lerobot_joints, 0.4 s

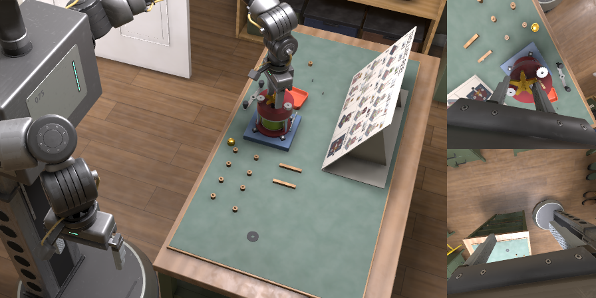R joints 158 38 -140 107 -78 46 -135, 440 -371 458, 0 0 -100, -99 -10 0, 110. L joints 108 47 -120 86 -74 13 -9, 555 427 184, 0 0 -100, -67 74 0, 47. Torso joints 846. Base. Camera 868 -813 1418, -23 61 -76, 93 37 2
{"right_j1.pos": 158.0, "right_j2.pos": 37.5, "right_j3.pos": -140.5, "right_j4.pos": 107.1, "right_j5.pos": -77.7, "right_j6.pos": 46.2, "right_j7.pos": -135.1, "right_grip.pos": 100, "left_j1.pos": 107.8, "left_j2.pos": 46.7, "left_j3.pos": -119.6, "left_j4.pos": 86.4, "left_j5.pos": -74.1, "left_j6.pos": 13.0, "left_j7.pos": -9.2, "left_grip.pos": 42, "t1.pos": 846.2, "forward.pos": 0.0, "left.pos": 0.0, "turn_left.pos": 0.0}

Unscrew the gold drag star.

{"right_j1.pos": 157.9, "right_j2.pos": 37.6, "right_j3.pos": -140.4, "right_j4.pos": 107.2, "right_j5.pos": -77.6, "right_j6.pos": 46.1, "right_j7.pos": -134.9, "right_grip.pos": 100, "left_j1.pos": 107.5, "left_j2.pos": 46.8, "left_j3.pos": -119.6, "left_j4.pos": 85.4, "left_j5.pos": -74.3, "left_j6.pos": 13.5, "left_j7.pos": 45.6, "left_grip.pos": 35, "t1.pos": 847.2, "forward.pos": 0.0, "left.pos": 0.0, "turn_left.pos": 0.0}
